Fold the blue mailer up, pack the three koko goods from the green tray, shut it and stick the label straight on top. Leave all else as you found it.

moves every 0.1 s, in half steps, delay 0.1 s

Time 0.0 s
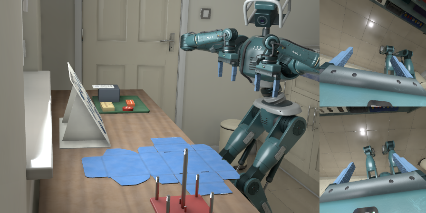C514 R584596792500600500457500590110e537558848 L612594703500600500459500591110e683566703

hold
B500501500
B501503500
B503505500
B505508499
B506511499
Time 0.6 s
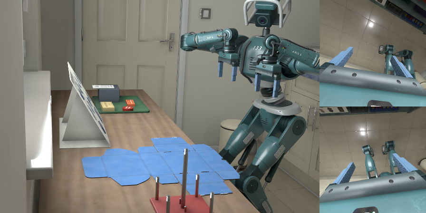C514 R585596791500600500457500590110e537558847 L612594702500600500458500591110e683566702

B507514499
B509516499
B510519498
B511521498
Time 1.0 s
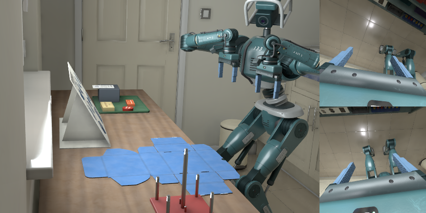C514 R584596784500600500458500591110e537558839 L611594695500600500459500591110e681566693

B513524498
B514526498
B515529498
B516530498
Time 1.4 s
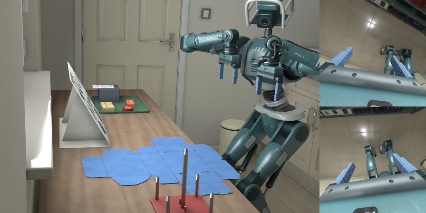C514 R583596773500600500458500591110e536558828 L610594684500600500459500591110e680566681

B517532498
B518533497
B519536497
B520537497
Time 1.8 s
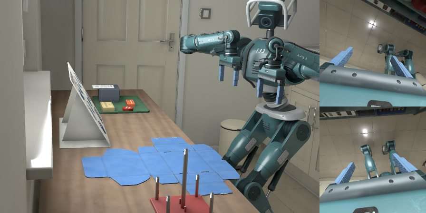C514 R582596758500600500459500591110e535558813 L608594669500600500460500592110e678566665

B520538497
B521539497
B521540497
B522541497
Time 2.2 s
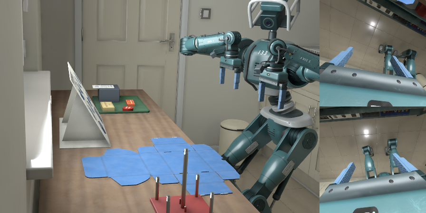C514 R580596741500600500460500591110e534558796 L606594651500600500461500592110e676566647

B522542497
B522542497
B523542497
B523542497
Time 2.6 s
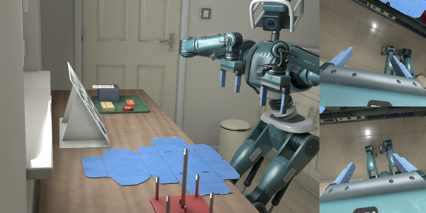C514 R578596724500600500460500592110e533558782 L603594634500600500462500592110e674566632

B523542497
B522541497
B522541497
B521540497
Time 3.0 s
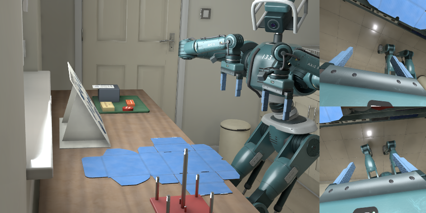C514 R576596705500600500461500592110e531558763 L600594615500600500462500593110e671566612

B521539496
B520537497
B520537497
B519536497
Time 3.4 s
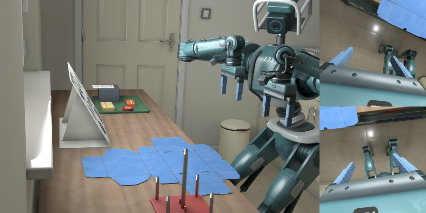C514 R574596687500600500462500593110e529558746 L597594597500600500463500593110e667566593

B518534497
B517532498
B516530498
B515528498
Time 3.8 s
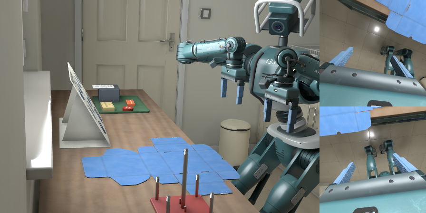C514 R572596671500600500463500593110e528558730 L594594581500600500464500593110e665566577

B514526498
B512524498
B511521498
B510519499
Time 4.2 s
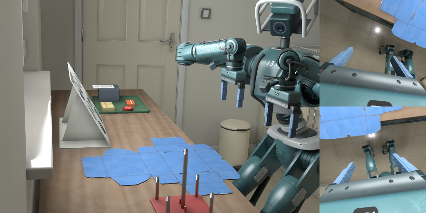C514 R570596659500600500463500593110e527558718 L592594569500600500464500593110e663566564

B509516499
B507514499
B506511499
B505508499
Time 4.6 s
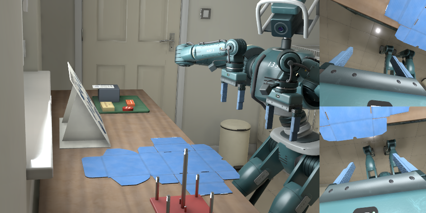C514 R569596652500600500464500593110e526558711 L591594561500600500465500594110e661566556

B503505499
hold
hold
hold
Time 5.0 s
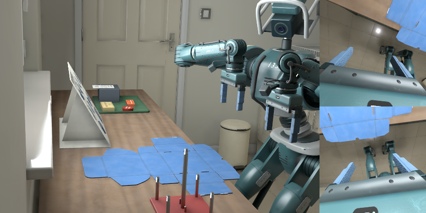C514 R569596649500600500464500593110e526558708 L590594558500600500465500594110e660566553

hold
hold
hold
E489504
E464512
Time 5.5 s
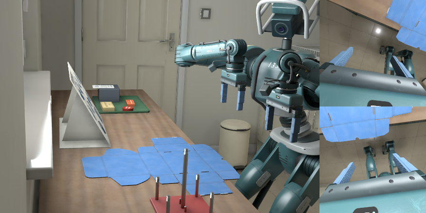C514 R569596649500600500464500593110e526558708 L590594559500600500465500594110e661566553

E429523
E396533
E373541
E365544
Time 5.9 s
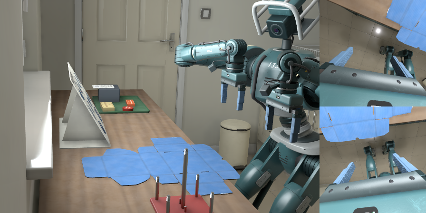C514 R569596649500600500464500593110e526558708 L590594559500600500465500594110e661566553

E374541
E398533
E433522
hold
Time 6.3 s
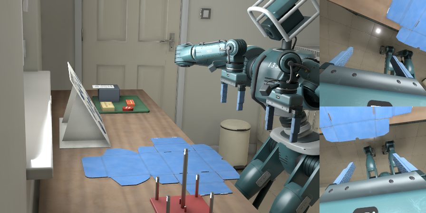C514 R569596649500600500464500593110e526558708 L590594559500600500465500594110e661566553

hold
hold
hold
hold
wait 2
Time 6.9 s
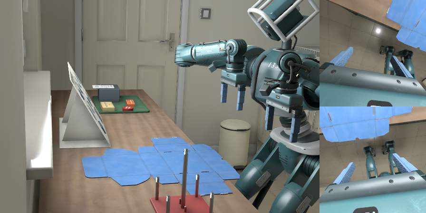C514 R569596649500600500464500593110e526558708 L590594559500600500465500594110e661566553

R500492500e500492500 L500492500e500492500
R500480500e500480500 L500480500e500480500
R500468500e500468500 L500468500e500468500
R500472500e500470500 L500470500e500470500
R500484500 L500484500e500482500
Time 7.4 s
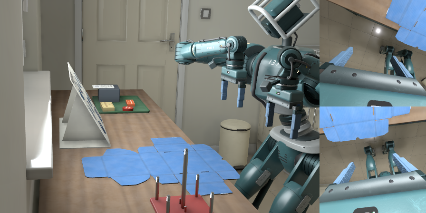C514 R569592649500600500464500593110e526555708 L590591559500600500465500594110e660562553

hold
hold
hold
hold
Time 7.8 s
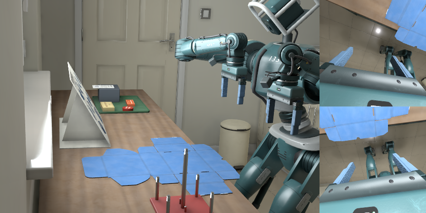C514 R569590649500600500464500593110e526552708 L590589559500600500465500594110e661560553

hold
R498500496498500500500
R497502488494498501500
R496504479488496501500
R493506471484494502500
R490506463477492503500e497504508
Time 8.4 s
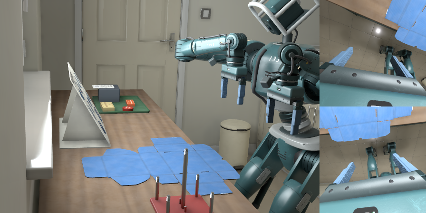C514 R568590647500600496462503593110e525553709 L590589559500600500465500594110e661560553

R487504454473490505500e497504508
R484500446467488506500e494506513
R483496438463484508500e495510511
R480492433460480511500e494510513
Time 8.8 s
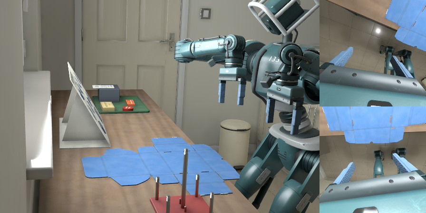C514 R566591636498597474455522586110e524555711 L590589559500600500465500594110e661560553

R478486427456478515500e494512513
R477476425451474520500e494514515
R479466425447470526500e494516517
R480456427444466532500e494518519
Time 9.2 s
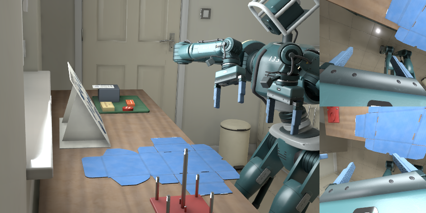C514 R562588623495586448440539570110e524557713 L590589559500600500465500594110e661560553

R484444430443464538500e494516519
R491434437442460546500e494518519
R498426447439458555500e493518523
R507418461440454565500
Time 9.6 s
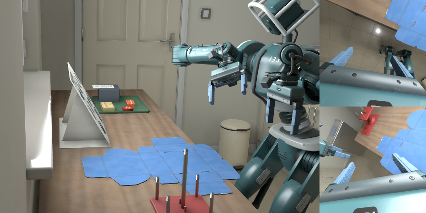C514 R559578608494557418416541535110e522560716 L590589558500600500465500594110e660560553

R517418474441454574500
R526418485442454584500
R534424498443458594500
R541434511444460604500
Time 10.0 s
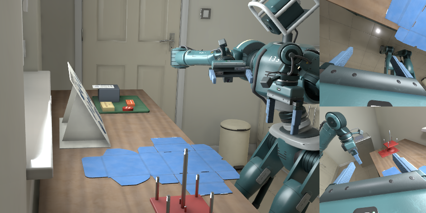C514 R562561602506517402400498493110e521563721 L590589559500600500465500594110e661560553

R548448522442462614500
R549466528443466622500
R550490534445468628500
R546514536444470634500
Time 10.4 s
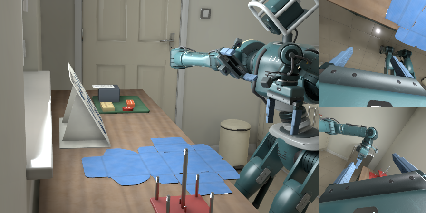C514 R571550606532491406437423487110e521564725 L590589559500600500465500594110e661560553

R538536537446470635500
R524558537450470635500
R509578539454468636500
R493596539458464634500
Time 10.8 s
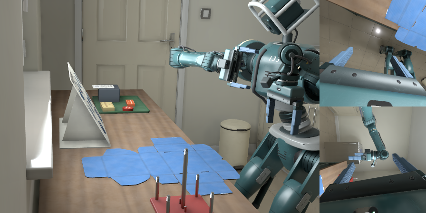C514 R579558615560504420538411525110e520563730 L590589559500600500465500594110e661560553

R473608537465460631500
R453612537471458626500
R431614540480456622500e501492512
R412608544489454615500e501494512
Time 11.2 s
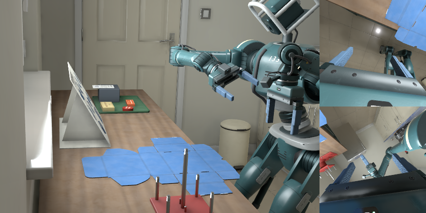C514 R574577621562537431579472555110e520562732 L590589558500600500465500594110e661560553

R398598546495454608500e501494510
R390584548502456601500e501490510
R385572551511458594500e499494510
R381558553518460585500e501496508 Le502496500
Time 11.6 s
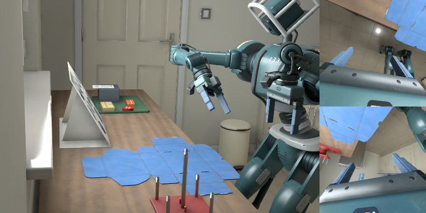C514 R554598631537574444553532578110e520561736 L590588559500600500465500594110e660561553

R381542555521464577500e501492512
R385532555526466570500e501496512
R391516556529470562500e501492510
R403510553530474554500e501494508
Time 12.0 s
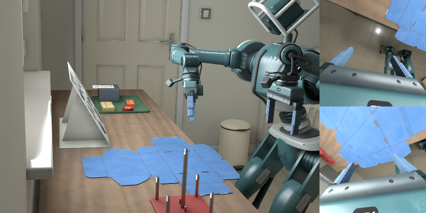C514 R529608642502592462508538592110e520560738 L590589558500600500465500594110e660560553

R414502550529478548500e499498506 Le502496500
R426496546526484539500e500502504
R437492539522488533500e500498502
R450494534521490527500e501498506
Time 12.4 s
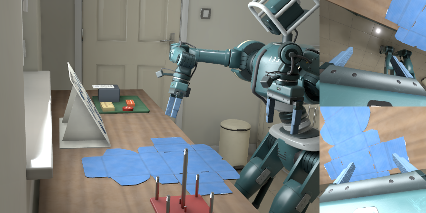C514 R511608652474594478483518597110e520560740 L590588558500600500465500594110e661560553

R461492528518492520500e500496502 Le498504500
R471492521514494514500e500498500
R482492512509496509500e500494502
R493502507e500502500
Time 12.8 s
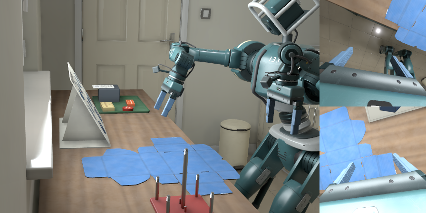C514 R502607658461591488475502597110e520559740 L590588558500600500465500594110e660560553

hold
R500500500
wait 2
L498500500
L490500497498500502500
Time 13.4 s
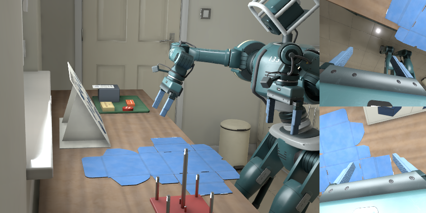C514 R501607659459591489474500597110e521559740 L590589559500600500465500594110e660560553

L475500491494498503500
L455502485491498507500
L438504483487498511500
L421508483486500513500e453484490
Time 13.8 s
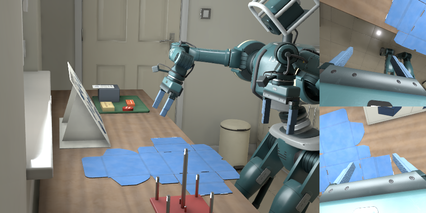C514 R501607659459591489474500597110e521559740 L585589557497600496464503593110e658558553

L405512487484502514500e439486491
L390520493486504518500e430492492
L379524502487506523500e428502494
L378532514491508523500e422510497
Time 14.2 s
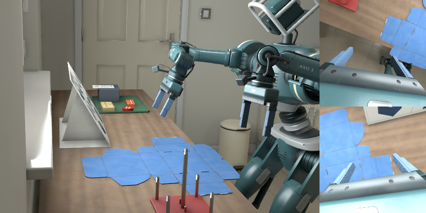C514 R501607659459591489474500597110e520559740 L563592554485598485465509593110e642555551

L380538524495510524500e428520500
L383540533497510524500e425530503
L397542536501510522500e433532506
L413542538504508519500e447536506
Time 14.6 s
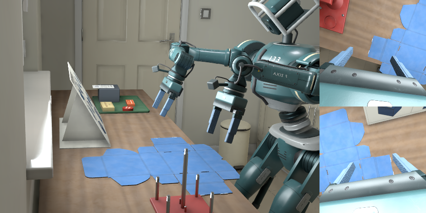C514 R501607659459591489474500597110e520559740 L542599559472594484469507595110e630558551

L432534534504506517500e459532507
Re500504502 L450528528503506512500e471528507
L470516519503504508500
hold
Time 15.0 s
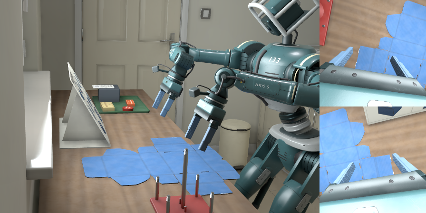C514 R501607659459591489474500597110e521560740 L527606566461591488474501596110e620565552

hold
hold
hold
R490508501500500500484 L493508493500500500484
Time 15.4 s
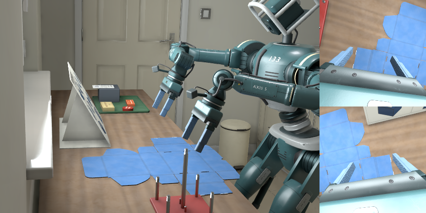C514 R501607659459591489474500597110e520560740 L525607567459591489474500597110e620566552

R481518504500500500469 L486518486500500500469
R477526505 L482526484
R477526505500500500468 L482526486498500500463
R479524504 L483526488
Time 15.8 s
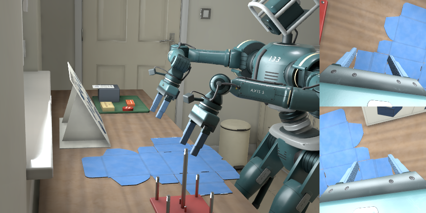C514 R497611659459591489474500597081e520561741 L522611564459591489474500597087e618567553

R479526504500500500470 L485526488500500500465
R481526504 L487526488
R485528504500500500473 L489526491500500500467
R488528503 L489528491
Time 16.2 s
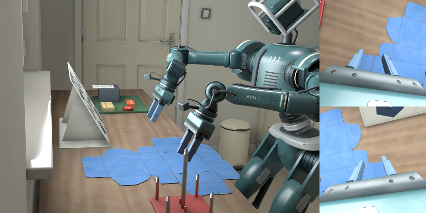C514 R493616660460591489474500597045e520564741 L519616562459591489474500597051e616569554

R488528503500500502475 L491528491500500500470
R488530503 L491530491
R490530503500500500477 L493530493500500500472
R490530501 L493530493
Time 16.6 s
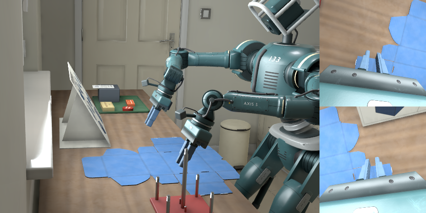C514 R490623661459591489474500597007e521567742 L517623560459591489474500597010e614572555

R492528501 L495530495
R496520502 L496520496
hold
hold
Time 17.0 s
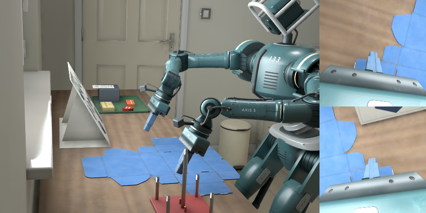C514 R489627661459591489474500597000e521569741 L516627559459591489474500597000e613573555

R500500500
R500502500
R500510500e500506500 L500508500e500504500
R500520500e500518500 L500520500e500516500
R500524500e500524500 L500526500e500524500
